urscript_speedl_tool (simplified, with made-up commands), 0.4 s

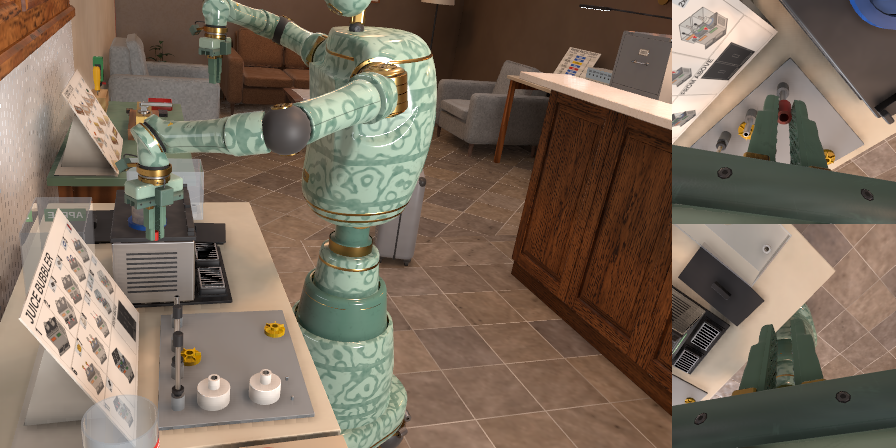R -334 331 1846, 0 100 0, 34 0 94, 14. L -332 547 1176, -1 100 0, 65 0 76, 12. Base. Camera 762, 4 38 92, 99 -10 0

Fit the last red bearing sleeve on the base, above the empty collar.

right: speedl(in_tool([0.000, 0.000, 0.000, 0.00, 0.00, 0.00]), a=5)
right: rq_move(223)
left: speedl(in_tool([0.134, 0.041, -0.155, -0.01, 0.00, -0.65]), a=5)
left: rq_move(255)
set_base([0.000, 0.000, 0.000])
